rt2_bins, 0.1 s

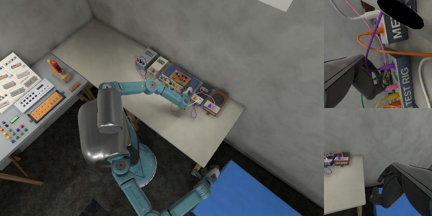R 519 -350 262, 0 50 -87, 100 1 0, 9, tips 18 30 107, 18 64 108, 6 44 74. L 609 329 78, -16 86 -49, -95 -26 -15, 0, tips 19 -35 106, 19 -56 108, 7 -45 62. Base. Camera 237 -497 1527, 9 43 -90, 96 -28 -3

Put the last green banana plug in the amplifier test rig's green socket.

0 128 128 128 128 128 128 230 128 128 128 128 128 128 128 128 128 128 129 127 133 134 125 255 128 128 128 128 128 128 128 128 128 128 128 128
